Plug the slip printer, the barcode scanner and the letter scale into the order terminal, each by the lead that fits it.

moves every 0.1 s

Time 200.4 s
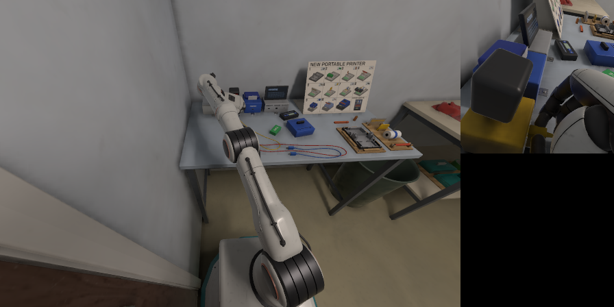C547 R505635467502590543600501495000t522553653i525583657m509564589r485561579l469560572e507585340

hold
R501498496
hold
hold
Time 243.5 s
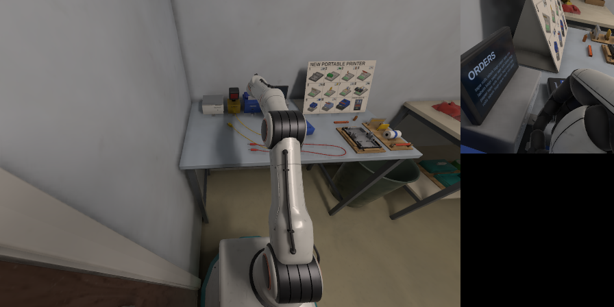C547 R563635468500590544600499501000t525558653i526576657m509562595r486559584l470558576e534564333

Rt500499500m500501500r499500500
Rm500500501r500500501l501499501
R500499499m500500502
Rr500500501
R500498499i500499499r500500501l501500501
R500496497t500495501i500505500m500500503r500500503l501500502
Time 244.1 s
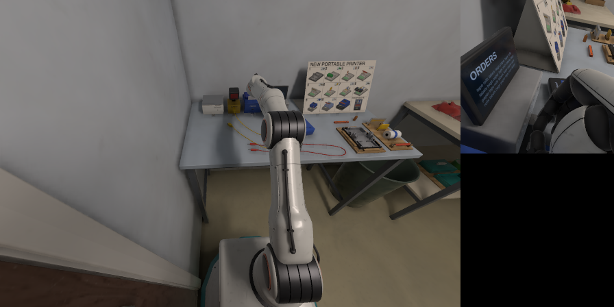C547 R563635469500590544600499501000t524557653i526576657m509562596r486559585l470557577e534565333

R501493495t500488502i499512500m499501505r500499507l500500504
R501492495t500486501i498514500m499502505r500499507l500500504
R500491493m500500503r500498504
R498489488m500500503r500499502l500500502
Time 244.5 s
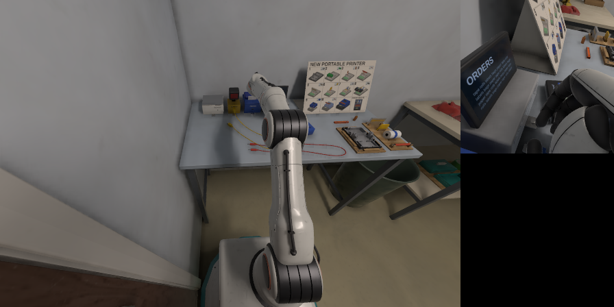C547 R563632467500590544600499501012t524543655i525590657m509564602r486557593l470557582e534562331

R497486484t500499500r500500501l500499502
R497484483i500501500m500499502
R497487486
R498493492m500499502
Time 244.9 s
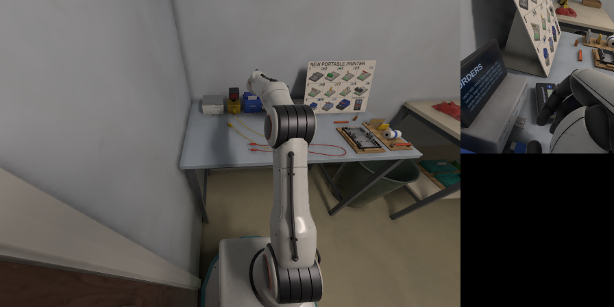C547 R562627461500589545600499501014t524542655i525592657m509563604r486557594l469556584e533556325

R500498497
hold
hold
R496505504499499504500i500501500
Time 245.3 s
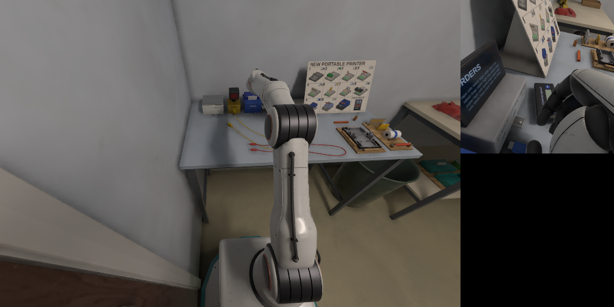C547 R562626460500590544600499501013t524542655i525592657m509562606r486557594l469556584e533555325

R492511509498498508500t500503499i500497499m500500499r500500499l501500500
R491515511497498510500t500502500i500498500m499500500r499500500l501500501
R492513509498498510500t500503499i500498499m500500499r500500499l501500500
R496507505499498506500t501507497i501494497m500500496r500500496l500500497
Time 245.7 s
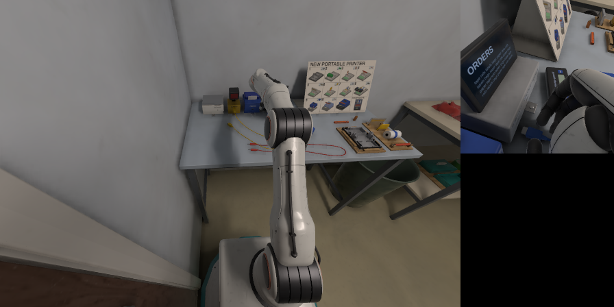C547 R557633464486590540599514503009t525545654i525590656m509562604r486557593l470556584e535560329

R499501501t500499500i500500499m500500501r501500500l500499500
Rt500502499i500497499m500500499r500500499l500500499
Rt499497502i499502502m500500503r500500502l501500502
R501499499500500499500t500500501i500500501m500501500r499500500l501500500
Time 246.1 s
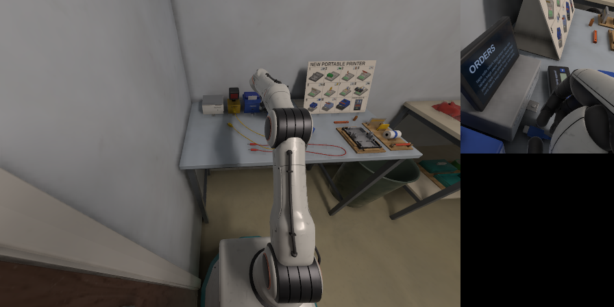C547 R557633464486590540599514504007t525547653i525588655m509561604r486557592l470556583e535561330

R504501499500500493500t500497501i500502501m500500502r500500501l500500502
R507504499501499488500l500500501
R505509499501499490500m500500501
R503511499500500495500
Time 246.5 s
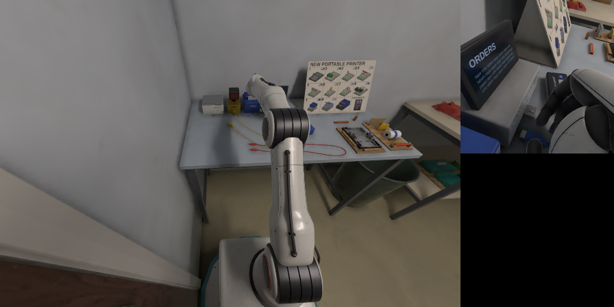C547 R560636464497591540600501505010t524544654i525590656m509561605r486557593l470556585e533561330

R501512499
R500510499
R500507499
R501505499
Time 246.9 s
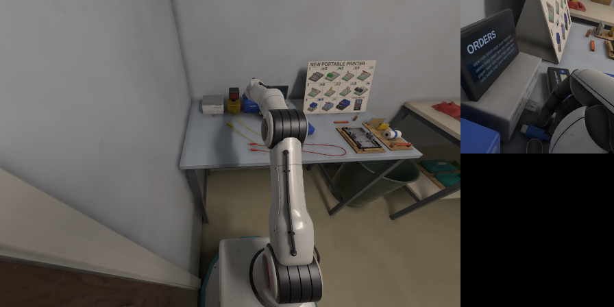C547 R560640464498592540600500505011t524544654i525590656m509561605r486557593l470556585e533562331

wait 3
R500500499
R500501499i500499501
Ri499499501
Rt500500501
hold
hold
R500500499t500504500i501495500
R500499499
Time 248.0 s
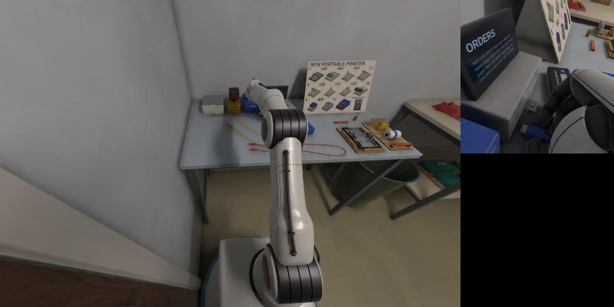C547 R560640464498591540600500505010t525544655i525589657m509561605r486557593l470556585e533562331

Rt500504500i501495500
Ri500495500
Rt500499500i500498500
Rt500505497i501493496m500500498r500501499l500500498
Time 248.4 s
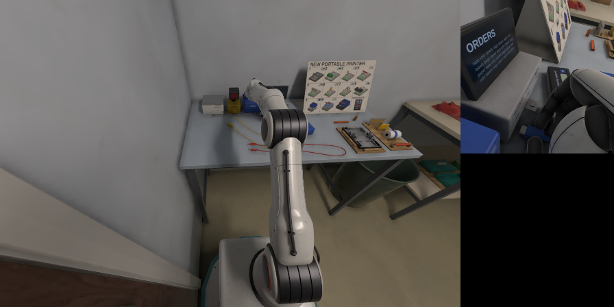C547 R560640464498592540600500505004t525548655i525584657m509561605r486557593l470556585e533562331

R500499499t502514493i503486492m500500495r500500496l501500496
Rt502517491i503484490r500500496l501501496
Rt501512495i502488494m500500495r500500496l501501496
Rt501509497i502491496m500500496r500500496l501501496
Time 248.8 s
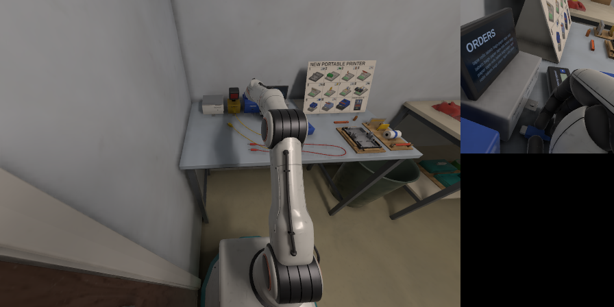C547 R560640464498592540600500505001t525549654i526582656m509562600r486557589l470556580e533562331

Ri502491496m500500496r500500496
Rm500500496r499501496l500501497
Rm500500496r499501496l500501497
Rm500500496r500501496l500501497
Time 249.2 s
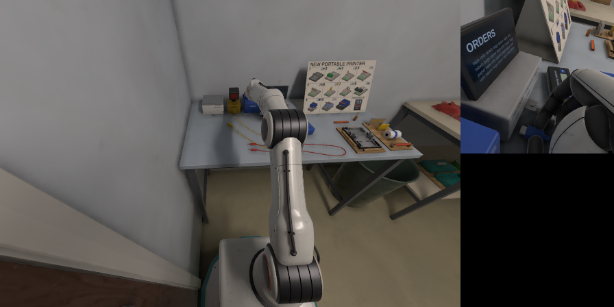C547 R560640464498592540600500505001t525549654i526582656m509562594r486558584l470558575e533562331

R501497498501501500500m500501496r500501497l500501497
R503487494503502500500
R504479490504504500500m500502498r499502498l500501499
R503482492t501510496i501490495
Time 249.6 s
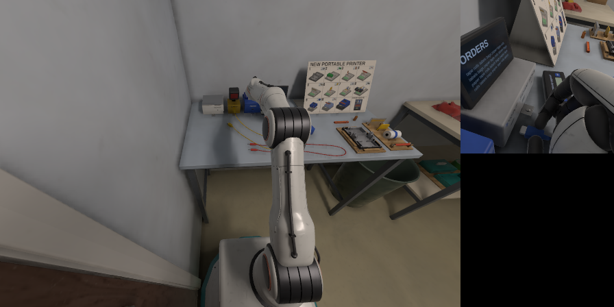C547 R561635462499590544600500502002t525549654i526582656m509563590r486559580l469559573e533559328

Rr499502499
Rt501512495i502488494r500502499
Rt501509497i502491496m500500499
R500498499
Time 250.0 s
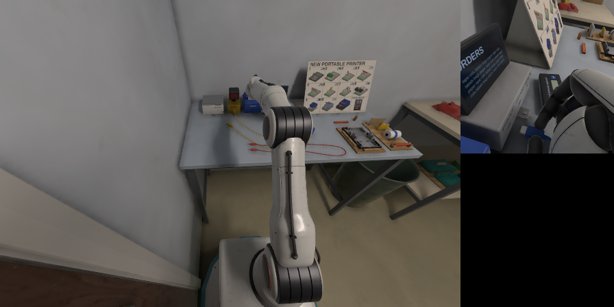C547 R561634462499590544600500501003t525549654i526582656m509564589r486561579l469559572e533558328

R500498503499499500500t501509496
R500497510497498499500
R500498511497498499500
R500498505
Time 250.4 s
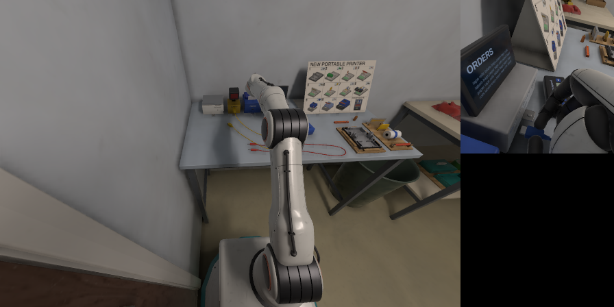C547 R561634465499591541600500503002t525549654i526582657m509564588r486561579l469559572e533562331

Rt502511495i502488494m500500501
Rt501509496i501491495
hold
R501500500
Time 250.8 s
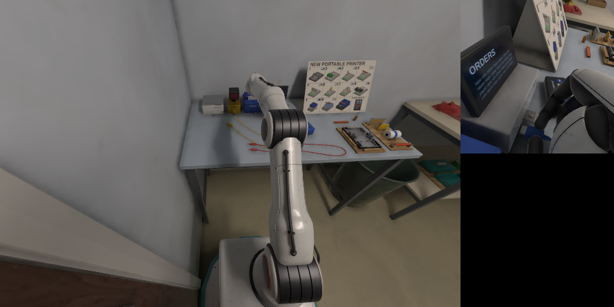C547 R561634465499591541600500503003t525549654i526582656m509564589r486561579l469559572e533562331

R501500501500499501500
R501500503
R500499504
R500499504
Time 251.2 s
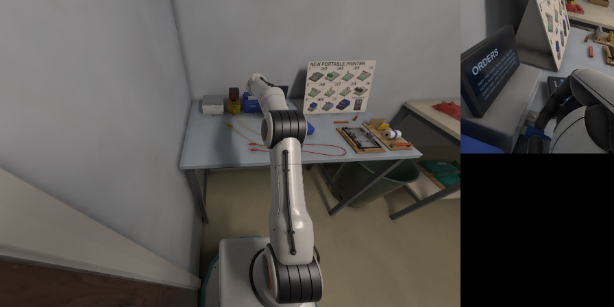C547 R561634467498591541600500504003t525549654i526582656m509564589r486561579l469559572e533564332

R500498504
R500498503
Rt502511495i502488494
Rt503513495i503486493
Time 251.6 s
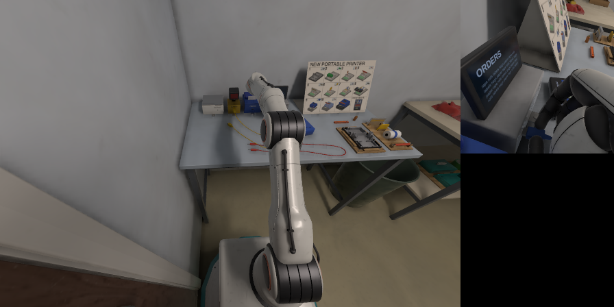C547 R561634468498591541600500504002t524550654i526582656m509564589r486561579l469559572e533565333

Rt503515494i503484492
Rt504517492i504482490
R499500501t504520490i504479488
R498500503
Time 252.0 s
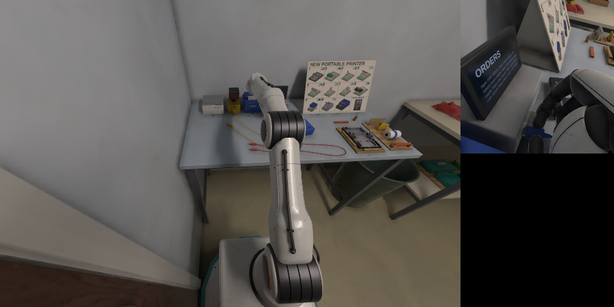C547 R561634468498591541600500504001t524551654i529582657m509564589r486561579l469559572e533565333

R497500504
R498500504t505519491
R498499504
hold
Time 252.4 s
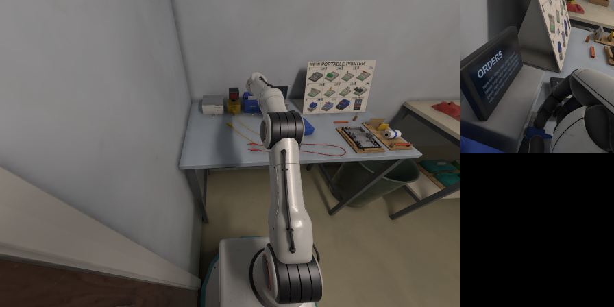C547 R561634469498591541600501503002t523551653i527583657m509564589r486561579l469559572e533566334

hold
R496500501
R495500500
hold
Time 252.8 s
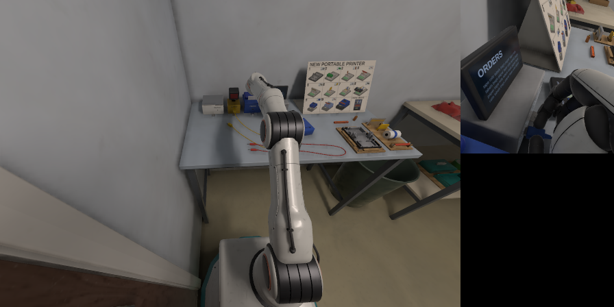C547 R561634469498591541600501503002t524550654i527583657m509564589r486561579l469559572e533566334

R496500502
R496500503
R496500504
hold
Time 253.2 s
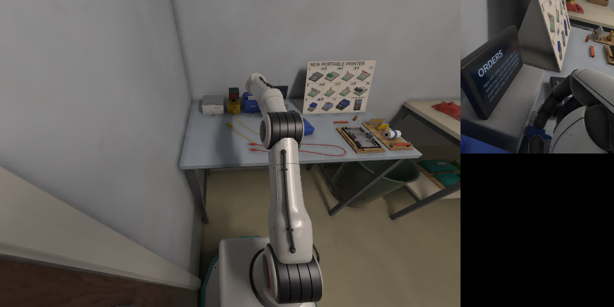C547 R561634469498591541600501503002t524550654i527583657m509564589r486561579l469559572e533566335

hold
hold
R497499504
R496499506t506519491i503479487
R496500507t504519490
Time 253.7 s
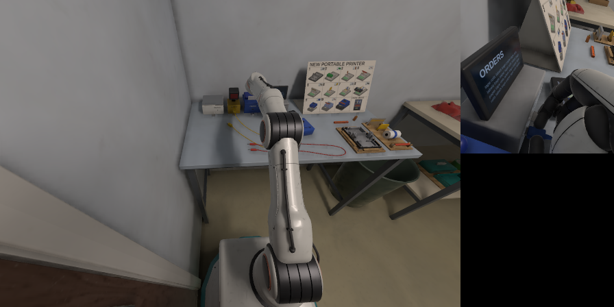C547 R561634469498591541600501503002t523551654i527583657m509564589r486561579l469559572e533567335

R497500506
hold
hold
R499499500
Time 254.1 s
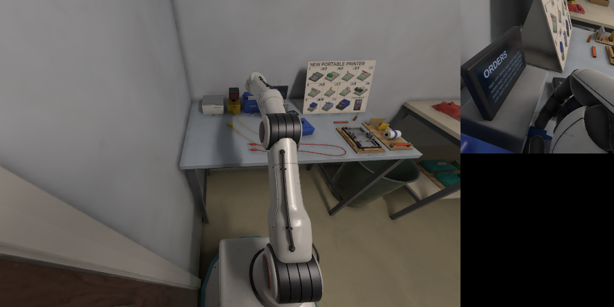C547 R560634471498591541600501503002t523550654i525583657m509564589r486561579l469559572e533568336

R500499497
R500499496
R500499496
hold
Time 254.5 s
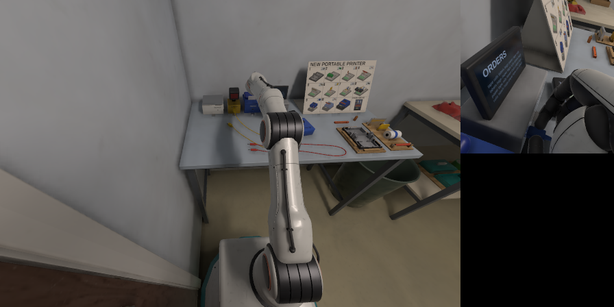C547 R561634470498591541600500504002t524550654i525583657m509564589r486561579l469559572e533566334

hold
R500499499t501515492i503484491
Rt500505498i501494498
R500499500t500499500i500501500
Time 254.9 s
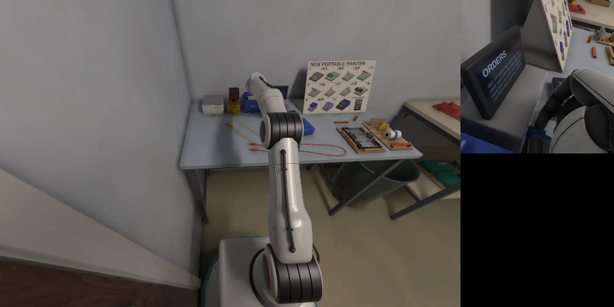C547 R561634470498591541600500504002t524550654i525582657m509564589r486561579l469559572e533567334

Rt500499500
R500496499t501498500i500502500
R500491498t501498500i500502500
R501482495t500494500i499506499m500499502r500499502l500499502
